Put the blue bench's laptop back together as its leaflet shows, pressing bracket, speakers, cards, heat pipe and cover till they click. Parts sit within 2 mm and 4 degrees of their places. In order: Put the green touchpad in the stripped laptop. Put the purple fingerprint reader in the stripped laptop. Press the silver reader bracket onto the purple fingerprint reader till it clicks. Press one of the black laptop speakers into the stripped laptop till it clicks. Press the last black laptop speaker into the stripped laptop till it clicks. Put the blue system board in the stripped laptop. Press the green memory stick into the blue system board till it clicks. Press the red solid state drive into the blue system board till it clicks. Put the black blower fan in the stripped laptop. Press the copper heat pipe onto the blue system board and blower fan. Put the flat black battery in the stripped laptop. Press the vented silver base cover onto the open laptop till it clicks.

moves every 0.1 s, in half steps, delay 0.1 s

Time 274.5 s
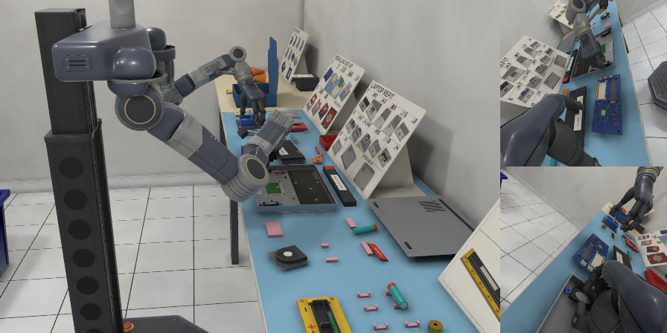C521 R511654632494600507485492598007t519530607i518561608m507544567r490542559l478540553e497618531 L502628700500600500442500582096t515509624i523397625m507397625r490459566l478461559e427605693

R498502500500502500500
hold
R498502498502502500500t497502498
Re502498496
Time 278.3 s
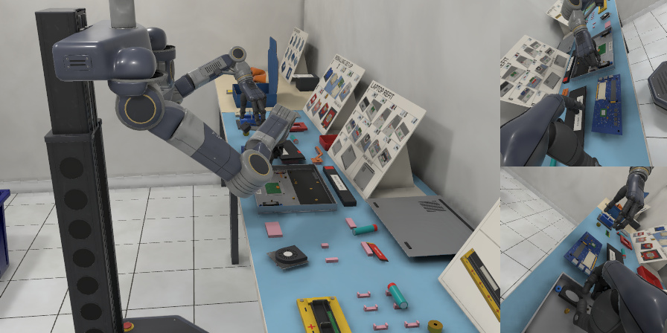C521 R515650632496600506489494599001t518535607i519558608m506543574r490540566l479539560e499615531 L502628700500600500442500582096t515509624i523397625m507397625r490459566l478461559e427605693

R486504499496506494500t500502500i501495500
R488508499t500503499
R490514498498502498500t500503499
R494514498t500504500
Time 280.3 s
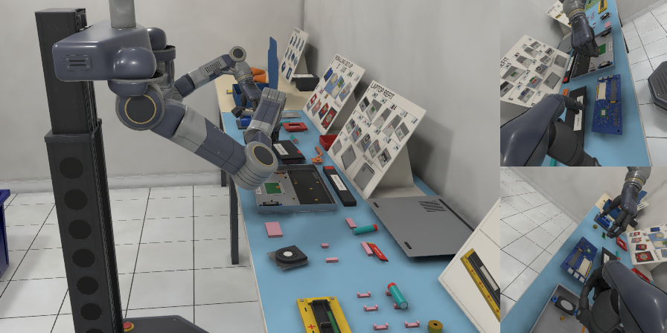C521 R511639632500600502493498600000t517541606i520550607m507544564r490541557l479541552e502611531 L502628700500600500442500581096t515509624i523397625m507397625r490459566l478461559e426606693

R505494442500506500500r500501499 L499504478500482500500
R506494420500508500500r500502499 L501506470500474500500
R507492404500510500500e482520423 L500510462500466500500
R507492396498510500500 L500510460500464498500
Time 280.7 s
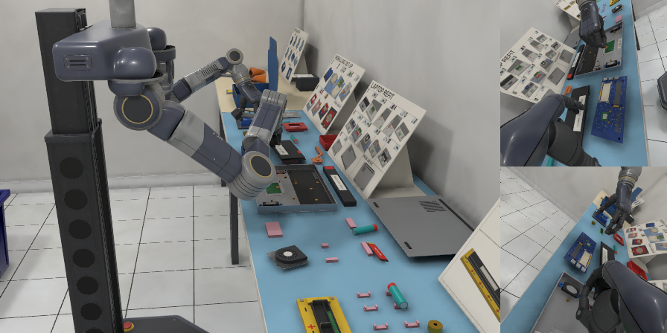C521 R513638620500600503497497600000t517541606i520550607m507545563r490542556l478542551e500615522 L502630696500600500431500573096t515509624i523397625m507397625r490459566l478461559e423610690

R507492392498512500500 L500510460500464498500
R509492393498512500500 L502512460500464500500
R509492393498510500500 L502512460500462500500e480532469
R509492391498510502500e457514432 L500512460500462498500
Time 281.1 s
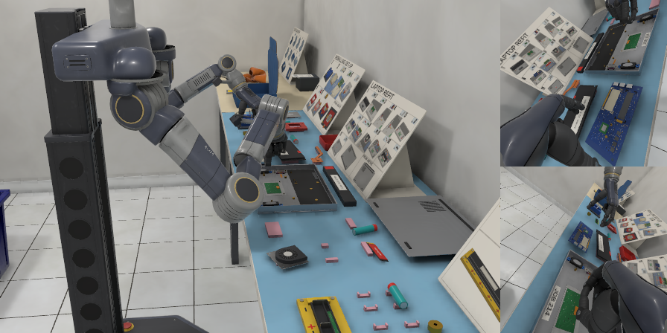C521 R515636597500600503507497600000t517541606i520550607m507545563r490543556l478542551e492620504 L503633687501600500414501550096t515509624i523397625m507397625r490459566l478461559e418619683

R509492391498512502500e453510436 L500512460500464498500
R509492391498512500500 L502512460500464500500e502540454
R509492391498510500500 L502512460498464500500e519552437
R511492391498510500500 L502512462498464500500e528556427
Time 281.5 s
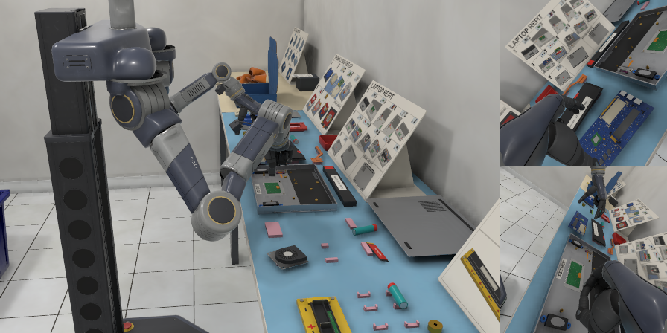C521 R517635573500600502516498599000t517541606i520550607m507545563r490543556l478542551e480624490 L504636679501600500403501523096t515509624i523397625m507397625r490459566l478461559e416627674

R511492393498510502500 L500516466500468500500e526550423
R509492393498510502500 L501522472500474500500e520542423
R509492391498512500500 L499528484500486500500e517532431
R509492393498512500500 L498528494e513522445
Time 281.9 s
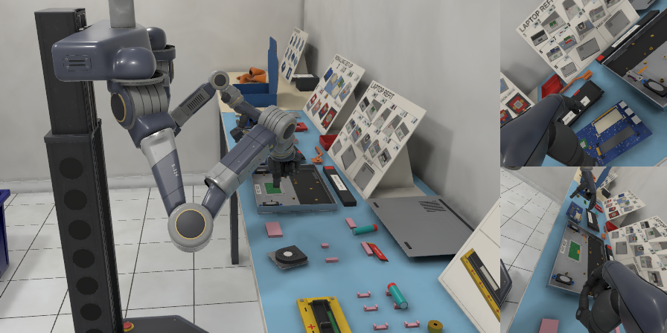C521 R520633546500600502525498597000t517541606i520550607m507545563r490543556l478542551e465625480 L504640671502600499400502498096t515509624i523397625m507397625r490459566l478461559e422640653

R509492393498512500500 L498518500
R509492393498510500500
R509490395498510500500 L498500500
R509490395498512500500
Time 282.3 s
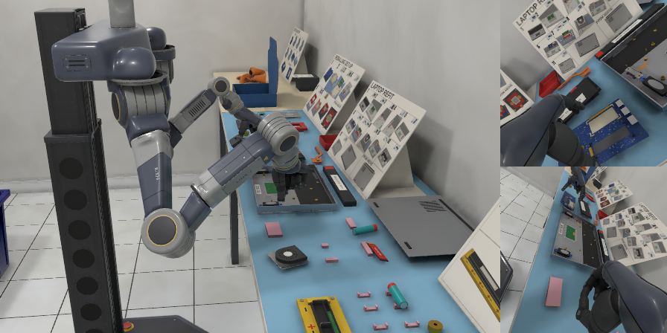C521 R521631525500600502532498595000t517541606i520550607m507545563r490543556l478542551e459625476 L504644671502600499400502497096t515509624i523397625m507397625r490459566l478461559e423641649

R509492403498512502500
R508494416498508500500e487478473
R503494438498506500500e484474469
R502496460e487474473
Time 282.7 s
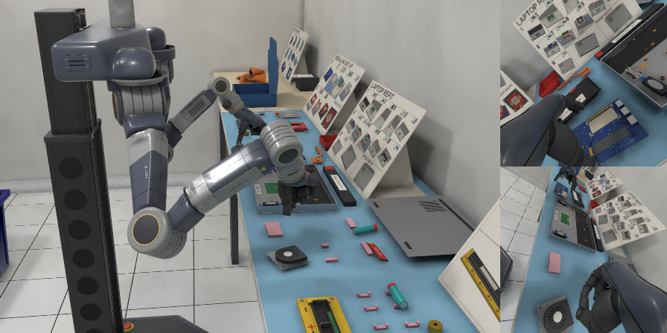C521 R524630502500600501540499591000t517541606i520550607m507545563r490543556l478542551e453620469 L504644671502600500400502497096t515509624i523397625m507397625r490459566l478461559e423641649

R501498482498502500500e493484484
Re498494494
hold
hold
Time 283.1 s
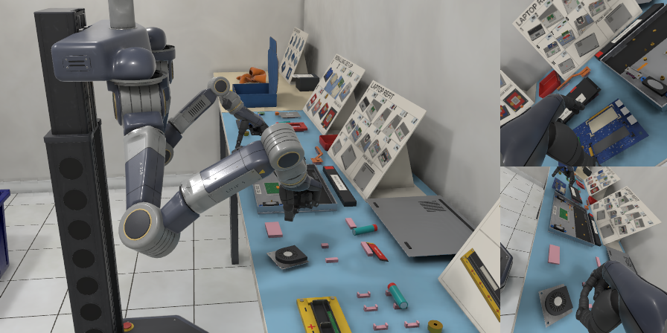C521 R524629498500600500542500591000t517541606i520550607m507545563r490543556l478542551e452618467 L504644671502600500400502497096t515509624i523397625m507397625r490459566l478461559e423641649

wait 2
L498500502
R498498502
L498500502
hold
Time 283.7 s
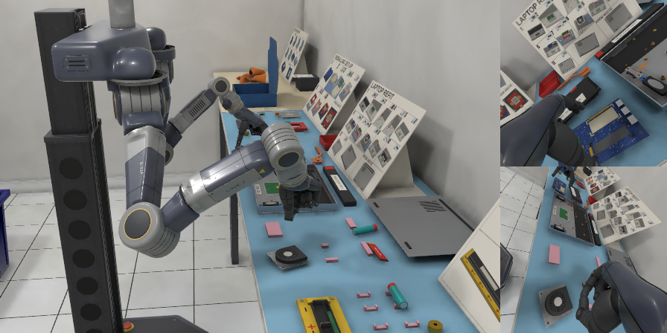C521 R524629499500600500542500591000t517541606i520550607m507545563r490543556l478542551e452618467 L504644671502600500400502497096t515509624i523397625m507397625r490459566l478461559e423641649

hold
L498508498
L498518494e506510466
L500526494e512514451
L500530496e512512449
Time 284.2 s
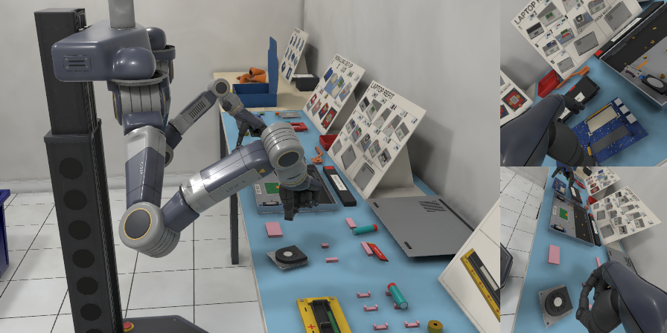C521 R524629499500600500542500591000t517541606i520550607m507545563r490543556l478542551e452618467 L504646670502600499400502497096t515509624i523397625m507397625r490459566l478461559e423642646

L498526498e508508460
L498518500e505504472
L498508500e503502486
Le502502496
